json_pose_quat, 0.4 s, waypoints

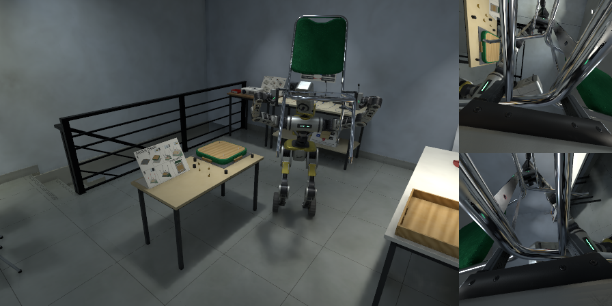R 417 -164 1302, -33 94 -2, 9 1 -100, 94. L 420 202 1303, -34 -94 -2, -9 1 100, 95. Base. Camera 2403 -190 1720, -90 -18 -40, -19 98 0
{"right": {"position": [0.417, -0.164, 1.302], "rotation": [0.695, -0.698, -0.151, 0.087], "gripper": 0.094}, "left": {"position": [0.420, 0.202, 1.303], "rotation": [0.692, 0.699, -0.154, -0.091], "gripper": 0.095}, "base": [0.000, 0.000, 0.000]}

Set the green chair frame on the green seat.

{"right": {"position": [0.414, -0.164, 1.305], "rotation": [0.692, -0.699, -0.160, 0.083], "gripper": 0.084}, "left": {"position": [0.416, 0.202, 1.306], "rotation": [0.690, 0.700, -0.162, -0.086], "gripper": 0.084}, "base": [0.094, -0.011, -0.211]}
